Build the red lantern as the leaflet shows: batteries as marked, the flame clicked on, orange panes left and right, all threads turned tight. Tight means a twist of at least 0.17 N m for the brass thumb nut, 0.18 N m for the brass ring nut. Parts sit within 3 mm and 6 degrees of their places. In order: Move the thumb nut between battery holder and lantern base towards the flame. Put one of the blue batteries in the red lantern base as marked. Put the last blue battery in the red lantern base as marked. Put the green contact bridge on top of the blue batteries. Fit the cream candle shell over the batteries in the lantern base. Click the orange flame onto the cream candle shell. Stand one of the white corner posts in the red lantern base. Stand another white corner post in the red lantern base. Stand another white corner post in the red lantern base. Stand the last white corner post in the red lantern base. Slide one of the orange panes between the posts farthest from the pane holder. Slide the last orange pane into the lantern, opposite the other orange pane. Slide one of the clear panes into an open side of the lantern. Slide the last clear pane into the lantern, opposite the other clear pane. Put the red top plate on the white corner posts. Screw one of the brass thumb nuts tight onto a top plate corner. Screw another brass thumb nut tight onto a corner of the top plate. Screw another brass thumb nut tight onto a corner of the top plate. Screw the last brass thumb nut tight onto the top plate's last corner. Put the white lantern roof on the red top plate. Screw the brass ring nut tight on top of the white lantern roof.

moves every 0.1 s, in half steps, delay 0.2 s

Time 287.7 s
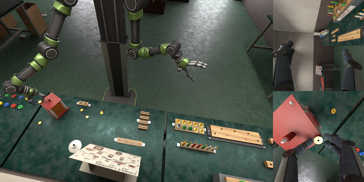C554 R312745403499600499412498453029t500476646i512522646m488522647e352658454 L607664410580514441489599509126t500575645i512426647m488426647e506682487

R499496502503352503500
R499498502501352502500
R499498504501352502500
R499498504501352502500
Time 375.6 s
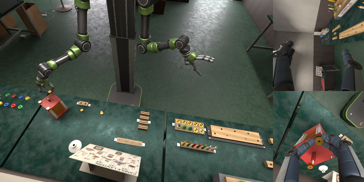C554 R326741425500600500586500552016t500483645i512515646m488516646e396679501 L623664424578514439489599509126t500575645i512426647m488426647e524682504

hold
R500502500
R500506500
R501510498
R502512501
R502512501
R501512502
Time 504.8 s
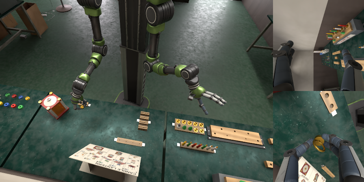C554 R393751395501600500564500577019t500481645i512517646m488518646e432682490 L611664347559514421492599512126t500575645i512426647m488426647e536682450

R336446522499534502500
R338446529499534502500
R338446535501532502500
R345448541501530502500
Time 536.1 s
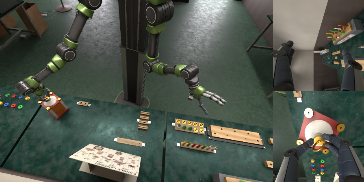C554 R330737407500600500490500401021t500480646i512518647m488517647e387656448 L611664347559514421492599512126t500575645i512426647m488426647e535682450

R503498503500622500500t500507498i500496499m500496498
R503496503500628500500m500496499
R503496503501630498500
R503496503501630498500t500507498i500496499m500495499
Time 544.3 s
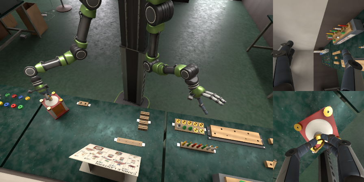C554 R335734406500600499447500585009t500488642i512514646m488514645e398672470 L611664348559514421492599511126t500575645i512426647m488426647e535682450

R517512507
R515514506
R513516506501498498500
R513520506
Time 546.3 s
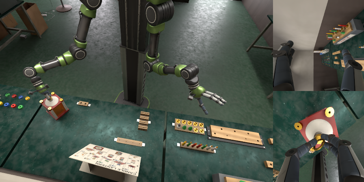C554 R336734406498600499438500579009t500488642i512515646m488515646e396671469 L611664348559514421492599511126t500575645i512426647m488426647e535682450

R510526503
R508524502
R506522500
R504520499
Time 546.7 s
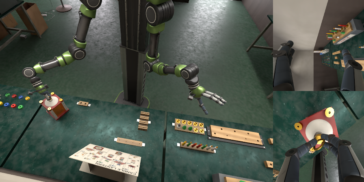C554 R335734405499600499438500579009t500488642i512515646m488515645e395670468 L611664348559514421492599511126t500575645i512426647m488426647e536682450

R501518498
R501516498
R499512496
R499510498
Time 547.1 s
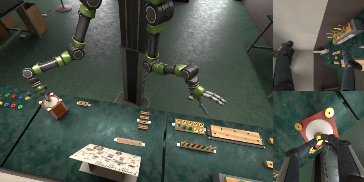C554 R334735404500600500438500579010t500488642i512515646m488515645e394669467 L611664348559514421492599511126t500575645i512426647m488426647e536682450

R499508498
R499506498
R497504497
R497504497
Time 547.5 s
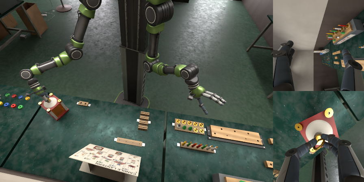C554 R332735403500600500438500579010t500488642i512514646m488515646e392668465 L611664347559514421492599512126t500575645i512426647m488426647e536682450

R495504495
R495504495
hold
hold
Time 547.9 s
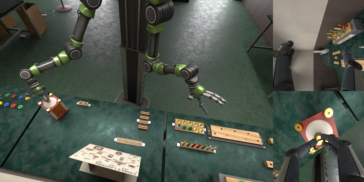C554 R332735403501600501439500579010t500488642i512515646m488516646e390667465 L611664348559514421492599511126t500575645i512426647m488426647e536682450

hold
hold
hold
hold
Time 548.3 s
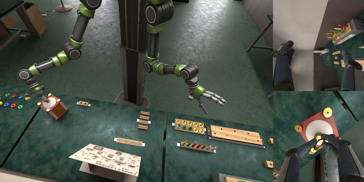C554 R331735402501600501438500579010t500488642i512515646m488516646e389666464 L611664348559514421492599511126t500575645i512426647m488426647e536682450

R504504499t500522488i500479489m500478490
R504502501t500508496i500491495m500490496
R503502503t500492502i500505499m500504500
R503500503t500486503i500510500m500509501
R503500505t500483503i500511500m500511501
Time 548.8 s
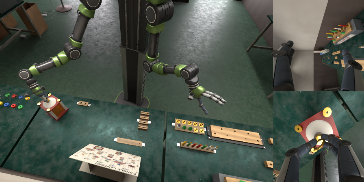C554 R331735402501600501438500579010t500488642i512515646m488516646e390666464 L611664348559514421492599511126t500575645i512426647m488426647e536682450

R504500507t500489502i500508500m500509501
R506498510t500496501m500506501
Ri500501500m500501500
Rt500501500i500498500m500498500
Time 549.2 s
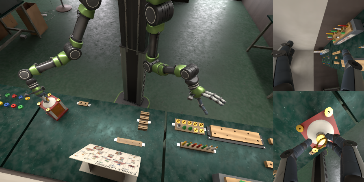C554 R330735402500600500438500579036t500473645i512527646m488526647e390667465 L611664347560514421492599512126t500575645i512426647m488426647e535682450

hold
R499500502
hold
Ri500499500
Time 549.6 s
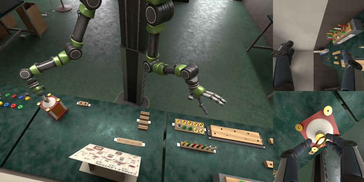C554 R331735403500600500438500579035t500474645i512526646m488526647e390667465 L611664348559514421492599512126t500575645i512426647m488426647e535682450

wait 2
R497500503t500502500i500499500m500498500
R493502502t500508498i500495499m500494499
R493504502t500504499i500498499m500497499
R495506503t500499500i500500501m500501500
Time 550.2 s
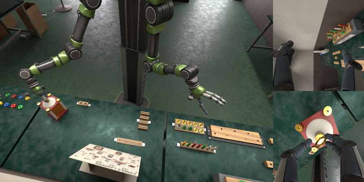C554 R330735403500600500438500579034t500474645i512525646m488525647e390667465 L611664348559514421492599512126t500575645i512426647m488426647e535682450

R499508502i500502501m500502501
R501510502m500502501
R501508502
hold
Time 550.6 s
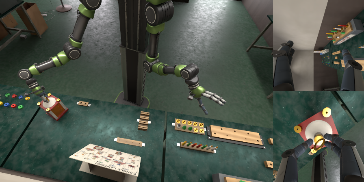C554 R329736403500600500439500579030t500476645i512524647m488523646e389666465 L611664347559514421492599512126t500575645i512426647m488426647e535682450

hold
hold
hold
R502500501t500504500i500495500m500494500
R504500501
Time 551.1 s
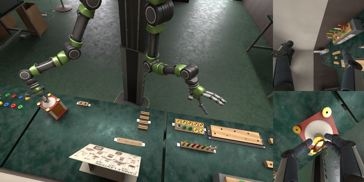C554 R329737403500600500439500579032t500475645i512524647m488524647e389666465 L611664347559514421492599512126t500575645i512426647m488426647e535682450

R504502501i500495500
Rt500504501i500495500m500494500
R501502502t500504501i500495500m500499500
Rt500504500i500495500
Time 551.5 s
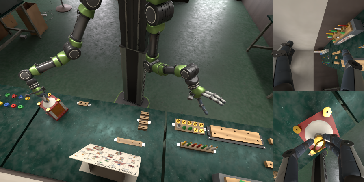C554 R329738403500600500439500579024t500478645i512520647m488519647e389666465 L611664347559514421492599512126t500575645i512426647m488426647e535682450

R501502502500502500500t500506497i500495498m500493497
R502502501500504500500t500519491i500486494m500483493
R502502501500514500500t500524488i500481492m500478491
R502500501500524500500m500480492
R502500501500532500500t500525487i500480491m500477490
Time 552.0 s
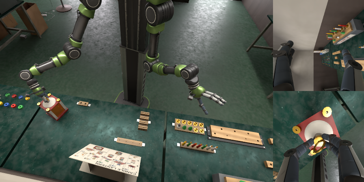C554 R329738403500600500439500579020t500481645i512517647m488518647e389666465 L611664347559514421492599512126t500575645i512426647m488426647e535682450

R501500502498536499500t500527485i500477489m500475489
R501500502498528499500t500530483i500475488m500473487
hold
Rm500473488
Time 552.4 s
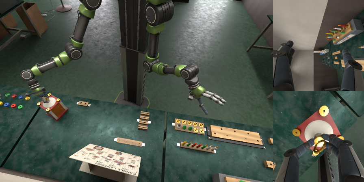C554 R329738403500600500449500586017t500483644i512517646m488517646e391668466 L611664347559514421492599512126t500575645i512426647m488426647e535682450

hold
hold
R501498502500510500500
R501498502500518500500
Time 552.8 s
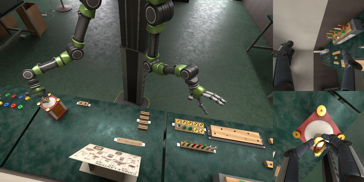C554 R329738403500600500457500590017t500483644i512516646m488517646e393669467 L611664347559514421492599512126t500575645i512426647m488426647e535682450

R501498502500526500500
R501498502498528499500
hold
R501498502498512499500
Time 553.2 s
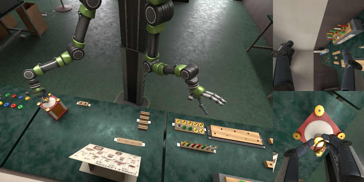C554 R329738403500600501465499594017t500483644i512516646m488517646e394670468 L611664347559514421492599512126t500575645i512426647m488426647e535682450

hold
hold
hold
hold
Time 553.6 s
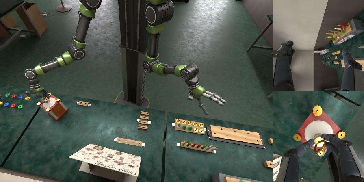C554 R329738403500600500471500596017t500483644i512516646m488517646e395670468 L611664347559514421492599512126t500575645i512426647m488426647e535682450

hold
hold
hold
R501498502498512499500
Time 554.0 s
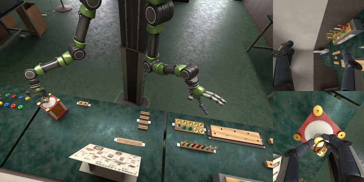C554 R329738403500600500472500596017t500483644i512516646m488517646e395670468 L611664347559514421492599512126t500575645i512426647m488426647e535682450

R501498502498520499500
hold
R502498501498512499500
hold
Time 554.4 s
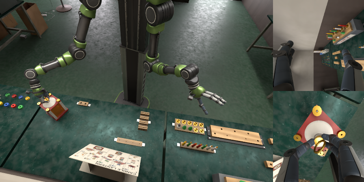C554 R329738403500600500477500597017t500483644i512516646m488517646e396671469 L611664347559514421492599512126t500575645i512426647m488426647e535682450

hold
hold
hold
hold
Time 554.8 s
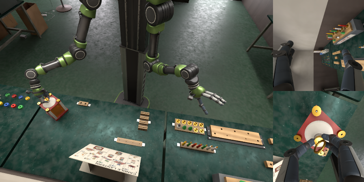C554 R329738403500600500480499598017t500483644i512516646m488517646e396671469 L611664348559514421492599512126t500575645i512426647m488426647e535682450

hold
Rt500529484i500474487
hold
hold
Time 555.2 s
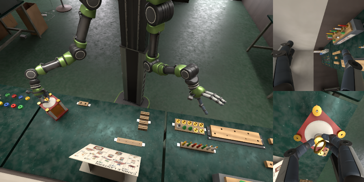C554 R329738403500600501480499598017t500483644i512517646m488517646e396671469 L611664347559514421492599512126t500575645i512426647m488426647e535682450

hold
hold
hold
hold
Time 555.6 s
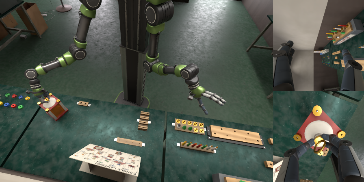C554 R329738403500600500480500598017t500483644i512516646m488517646e396671469 L611664347559514421492599512126t500575645i512426647m488426647e535682450

hold
R501498502498500499500t500520491i500482493m500482493
Rt500505499i500496499m500495499
R499498502498498499500t500499500i500501500m500501500
R499496502t500498500i500502500m500503500
R499496502t500497500i500503500m500503500
R499494502
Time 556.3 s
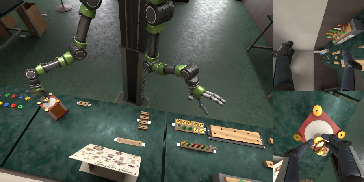C554 R329738403500600500480500598019t500481645i512517647m488518647e396671469 L611664347559514421492599512126t500575645i512426647m488426647e535682450

R501494502i500502500m500502500
R501494502i500502500
Rt500499500i500502500m500502500
Ri500502500
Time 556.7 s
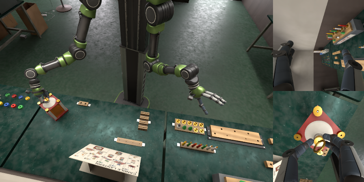C554 R329738403500600500479500598025t500478645i512520647m488521647e396671469 L611664347559514421492599512126t500575645i512426647m488426647e535682450

Rt500498501
hold
Ri500501500
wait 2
R502498501500498500500t500506500i500495500m500495500
R504498499
Rt500506500i500495500m500495500
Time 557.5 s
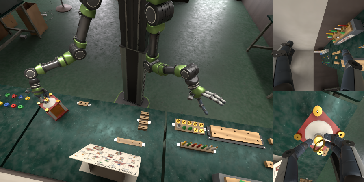C554 R329737403500600500479500598029t500476646i512523647m488523647e396671469 L611664347559514421492599512126t500575645i512426647m488426647e535682450

Rt500501500i500495500m500494500
Rt500507497i500495498m500494498
R502498501500502500500t500519491i500485494m500485494
Rt500530484i500477490m500476489
Rt500532481i500475488m500473487
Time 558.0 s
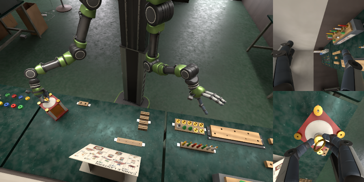C554 R329737403500600500479500598020t500481646i512518647m488519647e396671469 L611664347559514421492599512126t500575645i512426647m488426647e535682450

R501498502t500531482i500475488
R501500502500502500500t500530483
hold
R501502502498504499500
R501502502498510499500
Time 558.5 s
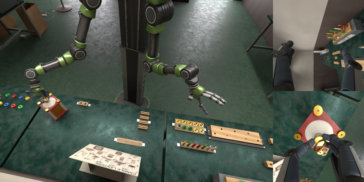C554 R330738403500600500480500598017t500484644i512517646m488518646e396671469 L611664347559514421492599512126t500575645i512426647m488426647e535682450

R501502502498514499500
R501502502500514500500
hold
hold
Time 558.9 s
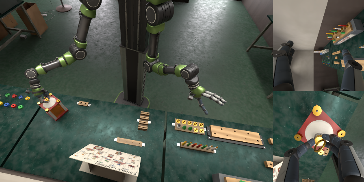C554 R329738403500600500484500599017t500484644i512517646m488518646e397671469 L611664348559514421492599512126t500575645i512426647m488426647e535682450

hold
hold
R501502502498510499500
R501502502498518499500
R501502502498518499500
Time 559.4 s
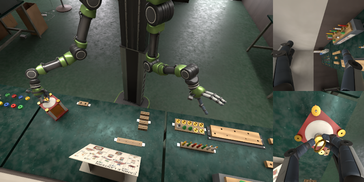C554 R329738403500600500487500599017t500484644i512517646m488518646e397672469 L611664347559514421492599512126t500575645i512426647m488426647e535682450

hold
hold
hold
hold
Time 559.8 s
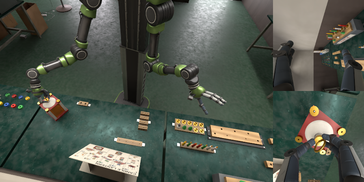C554 R329738403500600500494500600017t500484644i512517646m488518647e398672470 L611664347559514421492599512126t500575645i512426647m488426647e535682450

R501502502500504500500t500523489i500481493m500479491
Rt500508497i500493498m500492498
Rt500499500i500501500m500501500
Rt500498500i500502500m500502500
Rt500497500i500503500m500503500
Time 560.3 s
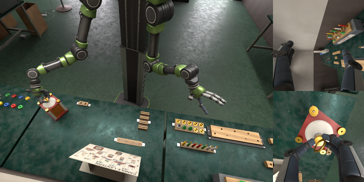C554 R329738403500600500495500600018t500483644i512517646m488519647e398672470 L611664347559514421492599512126t500575645i512426647m488426647e535682450

Rt500496500i500504500m500504500
Rt500488500i500511500m500511499
Rt500489501i500511500m500509500
Ri500508500
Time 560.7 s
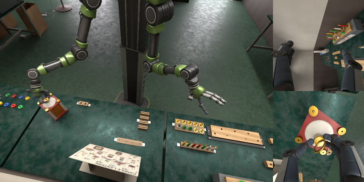C554 R329738403500600500496500600024t500480644i512521646m488521647e399672470 L611664347559514421492599512126t500575645i512426647m488426647e535682450

R501494502
R501482502
R501468502
R502456501
